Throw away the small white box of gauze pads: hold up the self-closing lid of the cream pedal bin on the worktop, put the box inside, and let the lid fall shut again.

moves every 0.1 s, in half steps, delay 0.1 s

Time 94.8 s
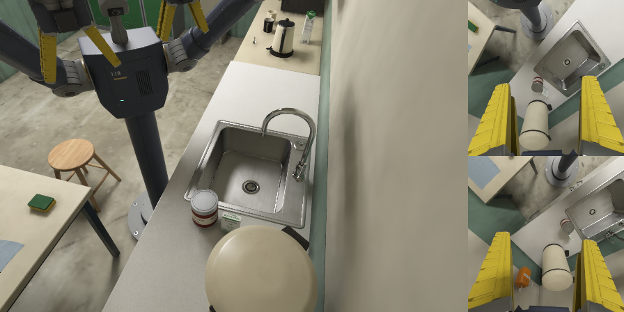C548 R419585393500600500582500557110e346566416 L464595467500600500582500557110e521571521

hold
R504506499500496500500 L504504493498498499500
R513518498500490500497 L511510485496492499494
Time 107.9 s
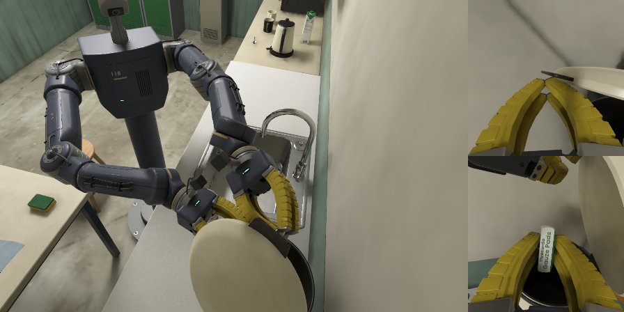C548 R513637320585504448448500415020e385655382 L527601305537501407429565472000e486619443

R513538479512510516500
R514546475516514524500
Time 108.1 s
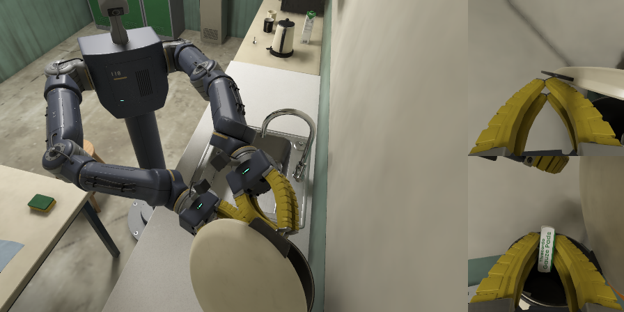C548 R514640318584510446446500416020e387653383 L527601305537501407429565472000e486619443

R512550474517516526500
R511540478514514521500
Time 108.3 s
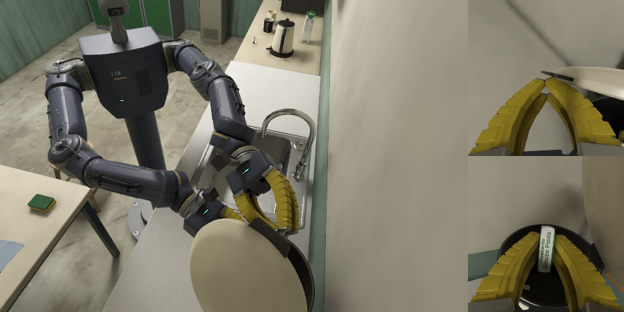C548 R516645315579520443441500419020e391650385 L527601305537501407429565472000e486619443

R507530483510508514500
R505518491506504508540
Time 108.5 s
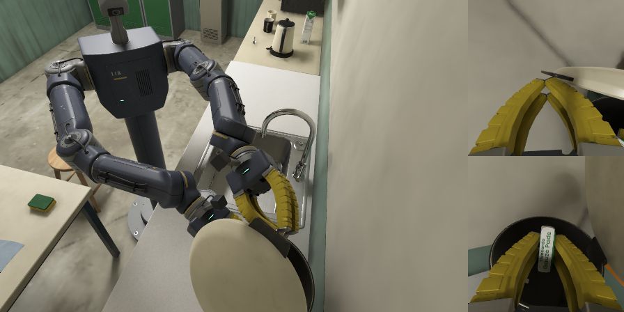C548 R517650313575528441438500422020e397647388 L527601305537501407429565472000e486619443

R501508496501502503540
R502502501500500500540
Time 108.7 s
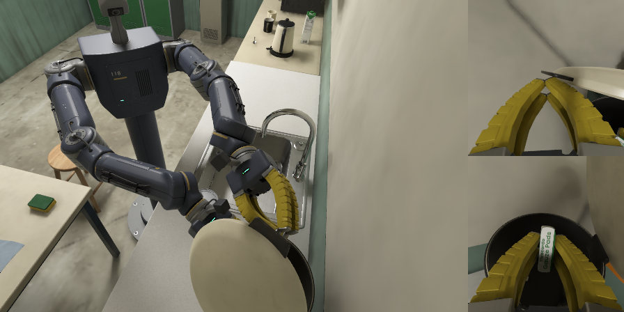C548 R517651312574531440437500422020e400646390 L527601305537501407429565472000e486619443

R498500499500500500540
R500500500500500500540
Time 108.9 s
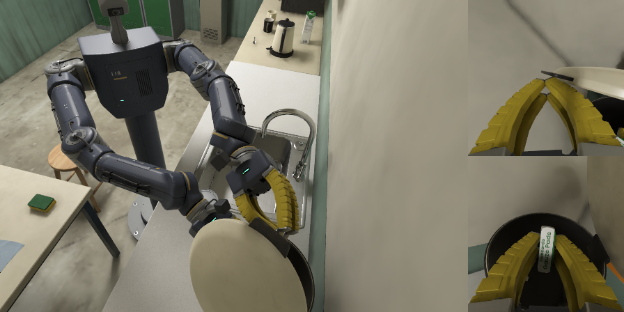C548 R517651312574531440437500422031e400646390 L527601305537501407429565472000e486619443

R500500500500500500531
hold
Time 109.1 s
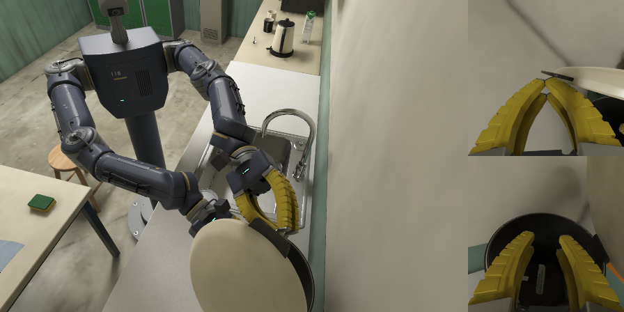C548 R517651312574531440437500422050e400646390 L527601305537501407429565472000e486619443

hold
hold
